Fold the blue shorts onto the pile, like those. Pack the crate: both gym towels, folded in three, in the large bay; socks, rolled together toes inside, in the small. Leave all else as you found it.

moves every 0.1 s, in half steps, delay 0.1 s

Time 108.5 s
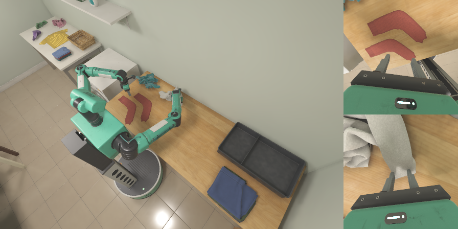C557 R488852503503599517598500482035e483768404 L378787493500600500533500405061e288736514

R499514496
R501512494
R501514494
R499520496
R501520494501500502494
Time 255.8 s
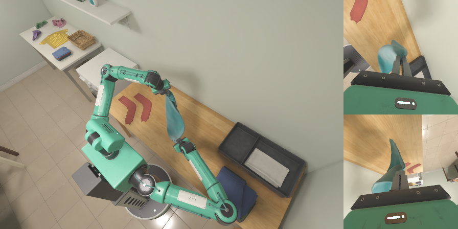C557 R485783368463575555418501443003e544731254 L476713426526591531593467519006e382687451

R505458482474518489500e503452527 L498538558493474498500
R505458482477518489500 L498536555493474498500
R505456482477518489500 L500540557492474497500
R507456483475516490500 L501540558492474497500
R505458485475516490500 L498538558490474498500
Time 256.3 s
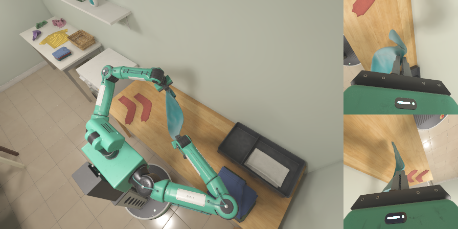C557 R488772363480589541410499457003e544719259 L476725442520593529584468543006e379693455

R505462485475518490500 L499538555492474500500
R501476489479516492500 L499542544494476500500
R496490493482512495500 L501544534497478500500
R496498496483512496500e497470538 L503546530499480501500e511518503
R496500496483512496500 L503548530500482503500e515516502
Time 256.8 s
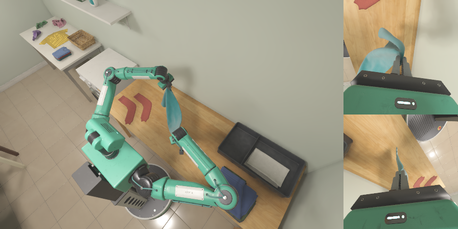C557 R489765360491597523404498471003e544709268 L477737455514595527572472564006e380701459

R496498496485512495500 L501546528498482504500e514520504
R496498496485512495500 L501546528497482503500
R493498495483512496500 L503546530499480501500
R493498495485510498500 L503548530499480501500
R496498496486510496500 L503546530497482503500
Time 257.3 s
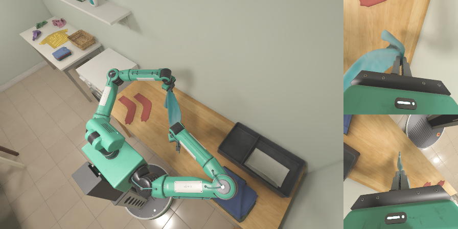C557 R488765359497600508402498482003e542702278 L478750464506596527559475576006e383706460

R495498494485512495500 L501546528497482503500
R495498494485512495500 L500546530498480504500
R495498494486510496500 L499544528500482503500e518520500
R496498498490506498500 L501526516500490500500e514508498
L500506503500496500500e509504498
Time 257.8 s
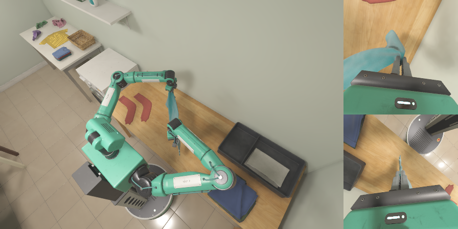C557 R488765358501600494400500492003e541698286 L479764473499597525546478586006e387713460

R497498497500502500500
L497496497
hold
hold
hold
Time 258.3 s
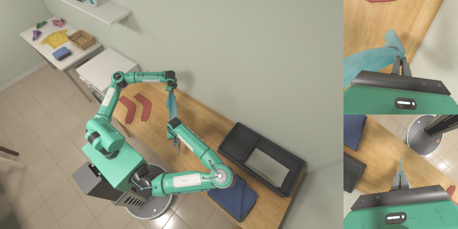C557 R488765358501600492400500494003e541698286 L480765473498597525544478587006e387713460

L500498500
hold
L499498499
hold
hold
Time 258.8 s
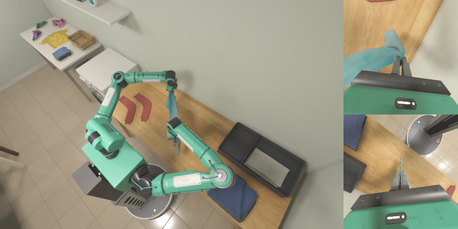C557 R488765358501600492400500493003e541698286 L480765473498597525544478587006e388713460

hold
hold
hold
hold
hold
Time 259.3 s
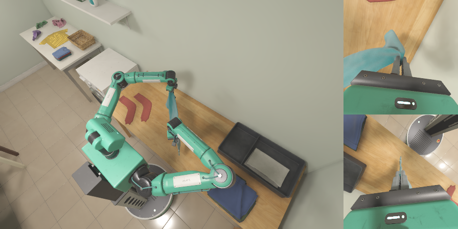C557 R488765358501600492400500493003e541698286 L480765473498597525544478587006e388713460

hold
hold
hold
hold
hold
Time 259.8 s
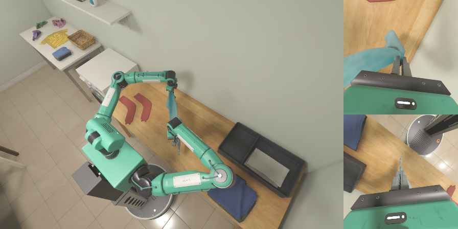C557 R488765358501600492400500493003e541698286 L480765473498597525544478587006e388713460

hold
hold
hold
hold
hold
